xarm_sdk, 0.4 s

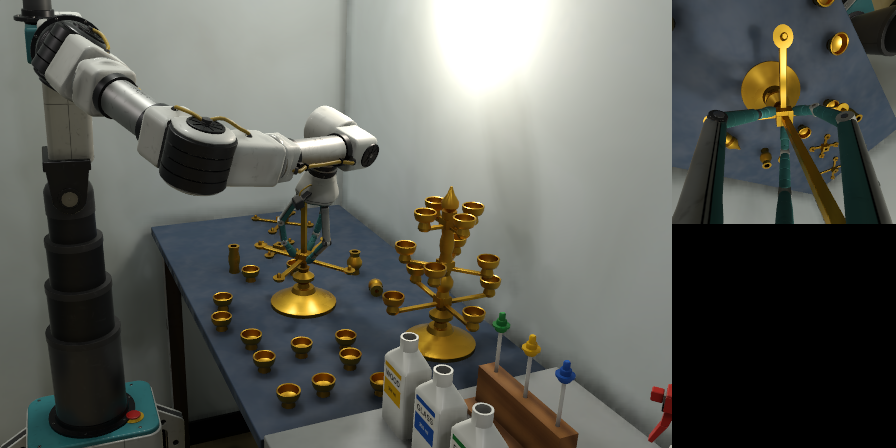R 447 -253 117, -7 29 -96, -22 93 29, 26, tips 0 -20 199, 18 10 199, -15 10 199. Base. Camera -6 -1597 719, 34 87 -35, 93 -35 2
arm.set_servo_cartesian([447.0, -253.4, 116.8, 162.9, 0.0, -166.8])
arm.set_gripper_position(125)
arm.move_thumb(0.0, -19.6, 198.5)
arm.move_index(17.9, 10.1, 199.4)
arm.move_middle(-14.5, 10.3, 198.6)
base.move(0.0, 0.0, 0.0)

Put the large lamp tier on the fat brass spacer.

arm.set_servo_cartesian([446.7, -252.8, 99.6, 162.6, 0.1, -166.6])
arm.set_gripper_position(133)
arm.move_thumb(0.0, -20.7, 198.6)
arm.move_index(19.1, 10.4, 199.2)
arm.move_middle(-15.4, 10.8, 198.1)
base.move(0.1, 0.2, 0.0)
